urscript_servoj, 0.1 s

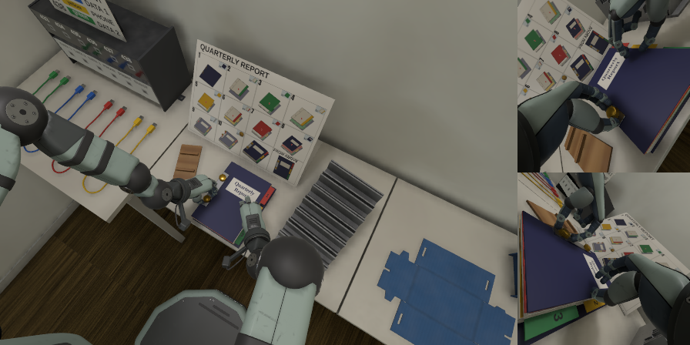R joints 89 -10 0 89 -46 52 -52, 496 11 44, 35 29 -89, 69 56 45, 17, tips 13 26 103, 20 55 106, 5 55 105, -8 33 56. L joints 98 23 28 105 7 35 -41, 477 136 46, 0 0 -100, -95 30 0, 24, tips 12 -21 105, 20 -57 106, 5 -57 105, -9 -34 55. Torso joints 784. Base. Camera 306 -150 841, 36 22 -91, 48 -88 -2
servoj([1.5466, -0.1808, -0.0068, 1.5593, -0.7980, 0.9137, -0.9049]) # right
rq_move(203) # right
set_thumb([0.013, 0.026, 0.103]) # right
set_index([0.020, 0.055, 0.106]) # right
set_middle([0.005, 0.055, 0.105]) # right
set_ring([-0.008, 0.033, 0.056]) # right
servoj([1.7147, 0.3963, 0.4846, 1.8393, 0.1233, 0.6179, -0.7230]) # left
rq_move(179) # left
set_thumb([0.012, -0.021, 0.105]) # left
set_index([0.020, -0.057, 0.106]) # left
set_middle([0.005, -0.057, 0.105]) # left
set_ring([-0.009, -0.034, 0.055]) # left
set_torso([0.784])
set_base([0.000, 0.000, 0.0000])

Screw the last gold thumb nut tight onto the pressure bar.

servoj([1.5174, -0.1799, -0.0121, 1.5291, -0.7881, 0.9072, -0.9036]) # right
rq_move(124) # right
set_thumb([0.011, 0.001, 0.104]) # right
set_index([0.020, 0.055, 0.105]) # right
set_ring([-0.008, 0.033, 0.055]) # right
servoj([1.7055, 0.3903, 0.4852, 1.8266, 0.1205, 0.6141, -0.7230]) # left
rq_move(201) # left
set_thumb([0.012, -0.022, 0.105]) # left
set_index([0.020, -0.051, 0.106]) # left
set_middle([0.005, -0.052, 0.105]) # left
set_base([0.000, 0.000, -0.0002])
